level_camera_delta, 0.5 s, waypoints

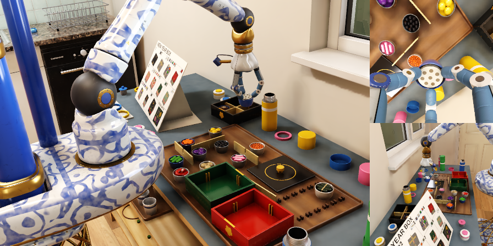R 164 517 1276, 3 100 3, 72 -5 70, 36, tips 0 -26 145, 23 12 145, -23 13 146. Base. Camera 725, -4 43 90, 100 8 0

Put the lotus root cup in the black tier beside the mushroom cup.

R501500500500500500485t500505498i490495496m510495496 B507614501
